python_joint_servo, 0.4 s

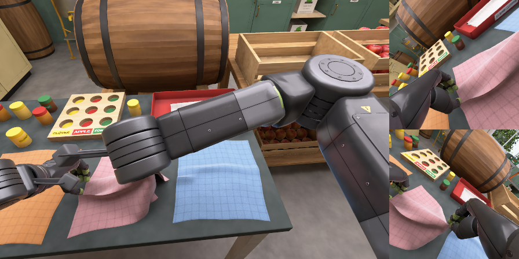R joints 99 5 -90 117 -121 98 -74, 368 89 132, 0 3 -100, 100 7 0, 0, tips 13 43 122, 23 51 126, 5 46 125, -13 47 122, -28 49 109. L joints 39 80 -50 137 42 -65 62, 379 289 36, 0 -2 -100, -100 2 0, 20, tips 15 -30 125, 21 -65 125, 4 -65 126, -13 -65 122, -28 -68 109. Torso joints 249. Base. Head -3 42. Camera 114 -2 519, 69 -4 -73, -5 -100 1
right.servo_j([1.734, 0.079, -1.569, 2.035, -2.118, 1.711, -1.285])
right.gripper.move(0.000)
right.move_thumb(0.013, 0.043, 0.122)
right.move_index(0.023, 0.051, 0.126)
right.move_middle(0.005, 0.046, 0.125)
right.move_ring(-0.013, 0.047, 0.122)
right.move_little(-0.028, 0.049, 0.109)
left.servo_j([0.687, 1.401, -0.866, 2.399, 0.741, -1.135, 1.084])
left.gripper.move(0.020)
left.move_thumb(0.015, -0.030, 0.125)
left.move_index(0.021, -0.065, 0.125)
left.move_middle(0.004, -0.065, 0.126)
left.move_ring(-0.013, -0.065, 0.122)
left.move_little(-0.028, -0.068, 0.109)
torso.move(0.249)
base.move(0.000, 0.000, 0.000)
head.move(-0.052, 0.734)

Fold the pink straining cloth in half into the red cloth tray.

right.move_thumb(0.019, 0.068, 0.109)
right.move_index(0.018, 0.030, 0.116)
right.move_middle(0.005, 0.039, 0.120)
right.move_little(-0.028, 0.050, 0.109)
left.servo_j([0.665, 1.374, -0.882, 2.380, 0.695, -1.127, 1.092])
left.gripper.move(0.021)
left.move_thumb(0.015, -0.029, 0.125)
left.move_middle(0.004, -0.065, 0.125)
